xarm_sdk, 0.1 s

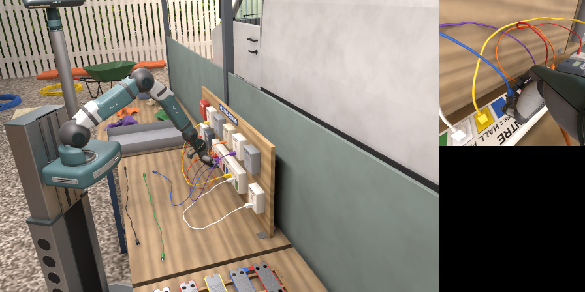R 501 444 139, 79 -1 -61, -44 69 -57, 3, tips 18 34 107, 18 58 109, 7 46 62. Base. Camera 939 -1106 964, -24 88 -40, 97 25 -4
arm.set_servo_cartesian([500.7, 443.8, 138.7, -137.0, 32.9, -120.7])
arm.set_gripper_position(29)
arm.move_thumb(18.0, 33.5, 106.5)
arm.move_index(18.2, 57.9, 108.7)
arm.move_middle(6.8, 45.6, 62.2)
base.move(0.0, 0.0, 0.0)

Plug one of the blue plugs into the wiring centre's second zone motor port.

arm.set_servo_cartesian([512.8, 439.8, 129.5, -136.7, 31.5, -120.5])
arm.set_gripper_position(0)
arm.move_thumb(18.5, 39.7, 103.8)
arm.move_index(19.9, 50.6, 104.8)
arm.move_middle(6.8, 45.7, 62.1)
base.move(-0.1, 0.0, 0.0)
